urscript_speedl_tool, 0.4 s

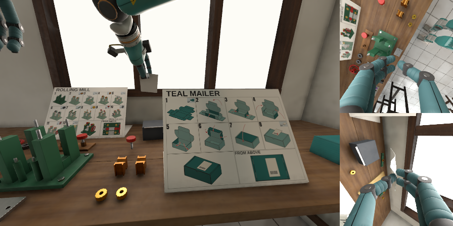R -91 -43 472, 11 52 85, -9 -84 53, 0, tips 0 -8 145, 12 7 146, -12 6 146. L -322 -80 240, -2 100 3, 45 3 -89, 4, tips 0 11 146, 12 -10 147, -12 -10 146. Base. Head -4 14. Camera 281, 0 24 97, 100 0 0

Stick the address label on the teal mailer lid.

speedl(in_tool([-0.004, 0.107, -0.085, 0.00, 0.00, 0.00]), a=5) # right
rq_move(255) # right
set_thumb([0.000, 0.000, 0.000]) # right
set_index([0.000, 0.000, 0.000]) # right
set_middle([0.000, 0.000, 0.000]) # right
speedl(in_tool([0.000, 0.000, 0.000, 0.00, 0.00, 0.00]), a=5) # left
rq_move(247) # left
set_thumb([0.000, 0.000, 0.000]) # left
set_index([0.000, 0.000, 0.000]) # left
set_middle([0.000, 0.000, 0.000]) # left
set_base([0.000, 0.000, 0.000])
set_head([0.00, 0.00])
